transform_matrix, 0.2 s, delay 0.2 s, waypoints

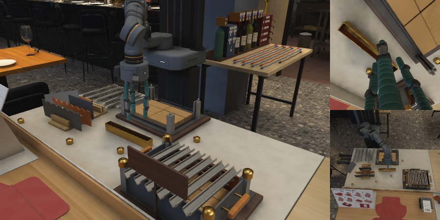R 568 347 96, 1 0 -100, -100 -5 -1, 57. Base. Camera 1200 1071 544, -67 -61 -41, -67 74 0
matrix: 0.049 -0.999 0.010 0.568 -0.999 -0.049 -0.004 0.347 0.005 -0.009 -1.000 0.096; gripper: 0.057
base: 0.000 0.000 0.000

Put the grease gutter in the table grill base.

matrix: 0.038 -0.998 0.042 0.594 -0.999 -0.038 0.003 0.355 -0.002 -0.043 -0.999 0.084
